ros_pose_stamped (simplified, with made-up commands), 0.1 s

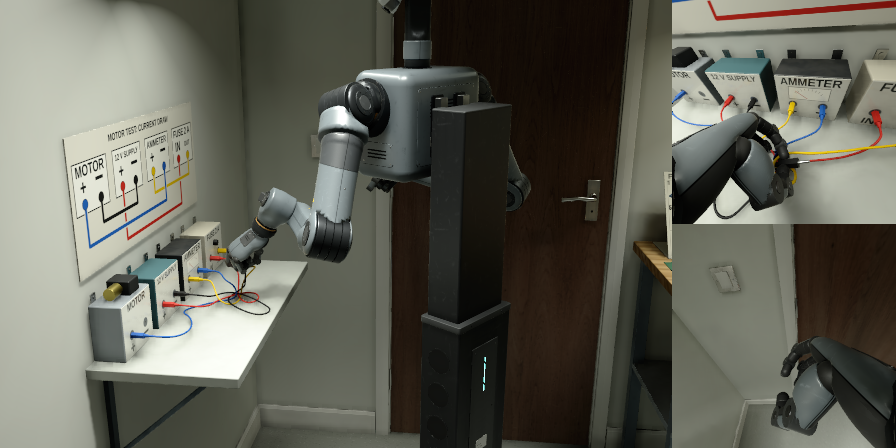R 472 -300 1113, 56 33 -76, 36 -92 -13, 11, tips 17 27 108, 26 66 109, 6 44 75, -13 41 67. L 422 248 1001, 33 -34 -88, -33 -91 23, 0, tips 16 -33 108, 25 -54 110, 6 -45 63, -14 -43 57. Base. Camera -1015 1315 1611, 69 -67 -27, -70 -71 -1
right_pose: {position: {x: 0.4724, y: -0.2998, z: 1.1134}, orientation: {x: -0.926, y: -0.153, z: -0.321, w: 0.124}}
right_gripper: {position: 0.0110}
right_thumb: {thumb_x: 0.0171, thumb_y: 0.0272, thumb_z: 0.1076}
right_index: {index_x: 0.0257, index_y: 0.0657, index_z: 0.1092}
right_middle: {middle_x: 0.0056, middle_y: 0.0436, middle_z: 0.0750}
right_ring: {ring_x: -0.0131, ring_y: 0.0406, ring_z: 0.0666}
left_pose: {position: {x: 0.4225, y: 0.2484, z: 1.0010}, orientation: {x: 0.958, y: -0.143, z: 0.196, w: 0.150}}
left_gripper: {position: 0.0002}
left_thumb: {thumb_x: 0.0158, thumb_y: -0.0327, thumb_z: 0.1078}
left_index: {index_x: 0.0245, index_y: -0.0541, index_z: 0.1098}
left_middle: {middle_x: 0.0056, middle_y: -0.0446, middle_z: 0.0634}
left_ring: {ring_x: -0.0136, ring_y: -0.0430, ring_z: 0.0566}
base: {forward: 0.0000, left: 0.0000, turn_left: 0.000}

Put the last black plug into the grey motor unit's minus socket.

right_pose: {position: {x: 0.4723, y: -0.2995, z: 1.1137}, orientation: {x: -0.926, y: -0.153, z: -0.322, w: 0.124}}
right_thumb: {thumb_x: 0.0168, thumb_y: 0.0266, thumb_z: 0.1081}
right_index: {index_x: 0.0253, index_y: 0.0657, index_z: 0.1093}
right_middle: {middle_x: 0.0056, middle_y: 0.0433, middle_z: 0.0746}
right_ring: {ring_x: -0.0134, ring_y: 0.0404, ring_z: 0.0658}
left_pose: {position: {x: 0.4047, y: 0.2775, z: 1.0002}, orientation: {x: 0.965, y: -0.065, z: 0.200, w: 0.154}}
left_gripper: {position: 0.0000}
left_thumb: {thumb_x: 0.0183, thumb_y: -0.0407, thumb_z: 0.1042}
left_index: {index_x: 0.0235, index_y: -0.0459, index_z: 0.1045}
left_middle: {middle_x: 0.0056, middle_y: -0.0447, middle_z: 0.0634}
left_ring: {ring_x: -0.0135, ring_y: -0.0431, ring_z: 0.0566}
